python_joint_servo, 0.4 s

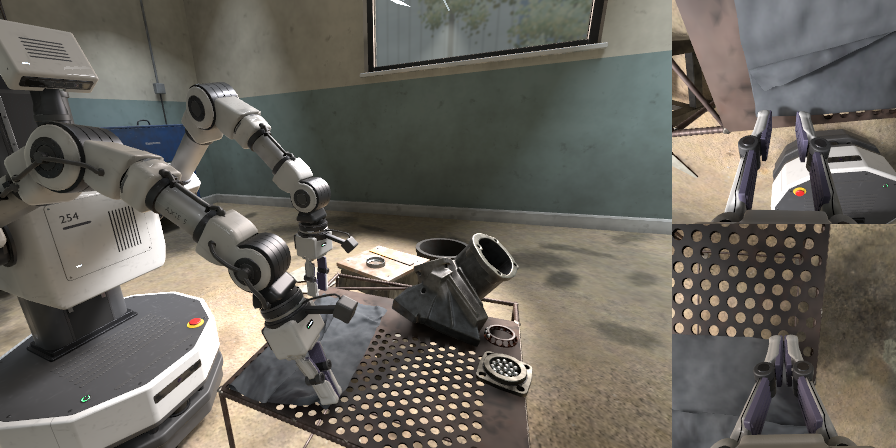R joints 119 -17 62 7 -32 5, 762 -82 436, 41 4 -91, 11 -99 1, 1. L joints 133 -11 88 11 -46 -8, 607 168 451, 0 -1 -100, -14 -99 1, 25. Torso joints 126. Camera 957 -412 814, -43 85 -30, 90 43 -6
right.servo_j([2.083, -0.292, 1.088, 0.118, -0.560, 0.092])
right.gripper.move(0.001)
left.servo_j([2.328, -0.188, 1.527, 0.189, -0.797, -0.136])
left.gripper.move(0.025)
torso.move(0.126)

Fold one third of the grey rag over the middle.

right.servo_j([2.083, -0.293, 1.088, 0.117, -0.560, 0.093])
right.gripper.move(0.000)
left.servo_j([2.312, -0.206, 1.496, 0.201, -0.814, 0.004])
